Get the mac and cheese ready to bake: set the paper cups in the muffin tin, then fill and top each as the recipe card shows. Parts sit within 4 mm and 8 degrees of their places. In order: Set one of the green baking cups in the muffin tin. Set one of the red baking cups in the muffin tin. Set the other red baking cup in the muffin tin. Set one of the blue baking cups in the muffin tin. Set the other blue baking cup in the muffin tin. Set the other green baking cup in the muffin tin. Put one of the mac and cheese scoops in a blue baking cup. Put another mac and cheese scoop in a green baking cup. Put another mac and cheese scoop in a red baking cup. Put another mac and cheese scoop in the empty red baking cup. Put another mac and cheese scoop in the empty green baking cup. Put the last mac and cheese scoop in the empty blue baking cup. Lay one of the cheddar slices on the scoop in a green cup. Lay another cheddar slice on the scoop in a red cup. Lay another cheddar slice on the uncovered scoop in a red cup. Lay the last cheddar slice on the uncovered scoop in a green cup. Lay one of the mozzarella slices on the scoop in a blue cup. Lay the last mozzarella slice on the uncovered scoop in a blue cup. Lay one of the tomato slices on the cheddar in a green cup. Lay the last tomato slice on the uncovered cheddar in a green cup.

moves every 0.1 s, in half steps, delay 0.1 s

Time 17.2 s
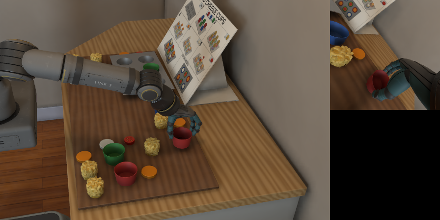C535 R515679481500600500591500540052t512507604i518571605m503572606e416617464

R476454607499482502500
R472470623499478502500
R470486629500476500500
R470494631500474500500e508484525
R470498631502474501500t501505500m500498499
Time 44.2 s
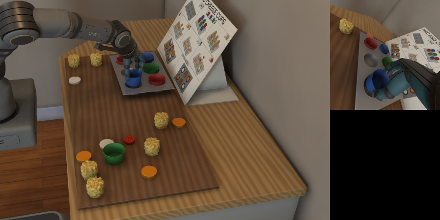C535 R477676554500600500546500589051t513507605i518571605m503570605e415600479

R501532498t500504500i500498500
R501522498t500501500i500499500m500499500
R500514500t500499500i500501500m500501500
Rt500499500i500502500m500502500
Rt500498500i500503500m500503500
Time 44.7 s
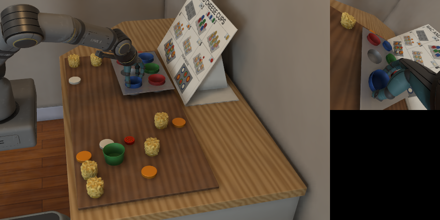C535 R477682554500600500546500589052t512506605i518571605m504570605e417602479

Rt501497500i500503500m500503500
Rt500494500i500505500m500506500
Ri500505500m500506500
Rt500497500
hold
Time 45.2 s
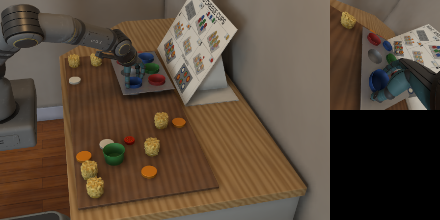C535 R477683554500600500546500589062t513502605i518576605m504576605e417602479

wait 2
R500482494
R500464484500502500500
R497458450500510500500
R492466413499518502500t500497500i499502500m500502500
R489478385499526502500
